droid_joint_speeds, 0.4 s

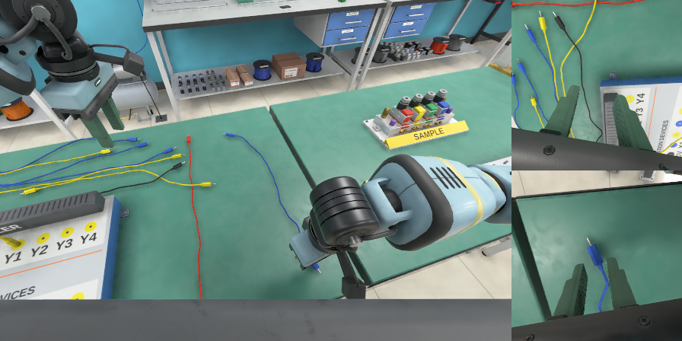R joints 93 36 -91 135 -110 95 -106, 307 -123 897, 3 -4 -100, -42 90 -5, 24. L joints 106 48 -67 103 -92 113 -37, 485 281 1080, 1 8 -100, -100 1 -1, 40. Torso joints 454. Base. Head 0 51. Camera 161 0 1363, 63 0 -78, 0 -100 0

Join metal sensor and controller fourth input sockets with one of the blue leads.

[0.25, -0.32, -0.15, -0.08, 0.12, 0.20, 0.94, 0.78, 0.15, -0.09, -0.28, -0.11, -0.09, -0.04, -0.04, 0.78, -0.001, 0.000, 0.000, 0.000, 0.00, 0.00]
